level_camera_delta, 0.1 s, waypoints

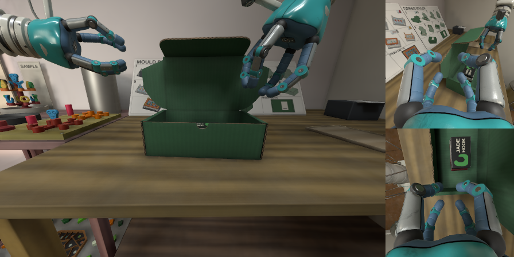R 120 -5 244, -39 92 7, 73 26 63, 35, tips 0 -24 123, 24 0 124, 0 24 123, -24 0 124. L -160 -71 315, 91 9 40, 33 -73 -59, 42, tips 0 28 123, 27 0 123, 0 -28 123, -28 0 123. Base. Head 0 17. Camera 125, 0 30 96, 100 0 0

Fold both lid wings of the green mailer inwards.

R522492510502504517504t500498500i502500500m500502500r498500500 L488523524505513500499t500500500i500500500m500500500r500500500 B500500500 E498501
